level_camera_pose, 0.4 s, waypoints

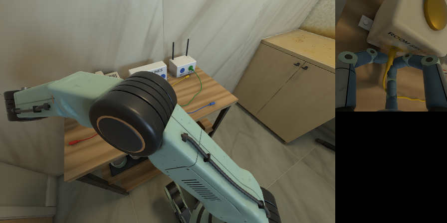R -398 423 379, -12 74 67, 91 -18 37, 7, tips 0 -14 133, 4 9 131, -8 6 130. Base. Camera 460, 0 78 63, 100 0 0
R401606345488574567591482537007t500500500i500500500m500500500 B500500500

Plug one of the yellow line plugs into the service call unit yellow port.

R399606347488573567591482537000t500513491i490488489m513491490
